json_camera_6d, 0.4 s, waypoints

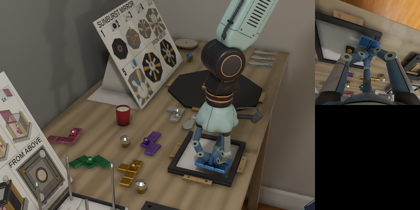R 134 124 1060, -2 88 48, -56 39 -73, 5, tips 0 -5 144, 12 4 145, -14 6 146. Base. Camera 671, 1 -88 -48
{"arm": {"position": [0.134, 0.124, 1.060], "rotation": [0.825, 0.284, -0.488, -0.564, 0.386, -0.730], "gripper": 0.005, "thumb": [0.000, -0.005, 0.144], "index": [0.012, 0.004, 0.145], "middle": [-0.014, 0.006, 0.146]}, "base": [0.000, 0.000, 0.000]}

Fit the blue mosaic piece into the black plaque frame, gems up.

{"arm": {"position": [0.138, 0.123, 1.067], "rotation": [0.870, 0.255, -0.422, -0.492, 0.394, -0.776], "gripper": 0.000, "thumb": [0.000, -0.001, 0.141], "index": [-0.002, 0.002, 0.139], "middle": [0.001, 0.000, 0.138]}, "base": [0.000, 0.000, 0.000]}
